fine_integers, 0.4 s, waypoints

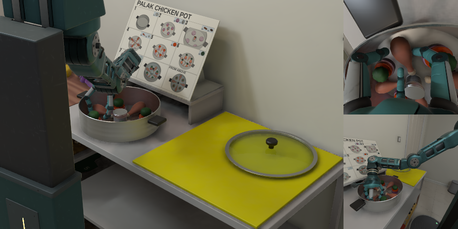R 508 287 30, -12 17 -98, 55 -81 -21, 61, tips 0 -38 152, 34 19 153, -34 20 152. Base. Camera -947 -932 978, 76 47 -46, 53 -85 1
50815,28721,2952,-28084,-8705,942,6107,0,-3835,15209,3376,1949,15252,-3392,1958,15229,0,0,0

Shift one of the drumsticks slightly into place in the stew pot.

50843,28738,2856,-28095,-8693,920,4454,0,-2870,15209,2511,1441,15253,-2533,1453,15229,-1,1,0
